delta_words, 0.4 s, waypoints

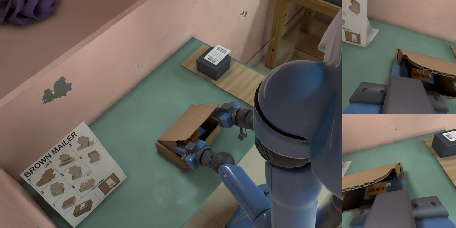R 56 1066 759, -66 49 57, 67 4 74, 2. L -80 1065 599, -67 49 55, 62 -3 78, 2. Base. Camera 1195, -8 81 58, 99 10 0

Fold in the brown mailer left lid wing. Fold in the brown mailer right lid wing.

R right 7 down 23 near 2 tipaway 7 ccw 1 tipleft 7 close 2 L right 5 down 23 near 6 tipaway 6 tipleft 9 close 2 B500500500
